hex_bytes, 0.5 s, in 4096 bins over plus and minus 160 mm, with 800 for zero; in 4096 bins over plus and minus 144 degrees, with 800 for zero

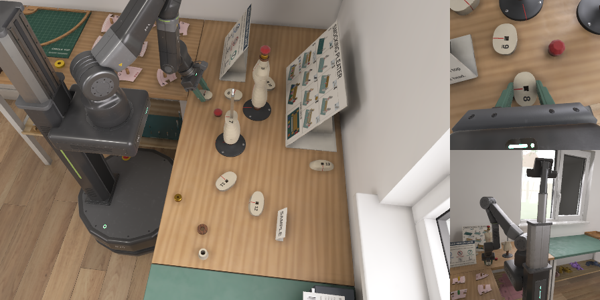R -72 1079 969, 45 88 -13, -27 0 -96, 46. Base. Camera 1096, 1 84 54, 100 -1 0

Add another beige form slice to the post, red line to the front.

9A19615C178E80B8D1ADD800800800
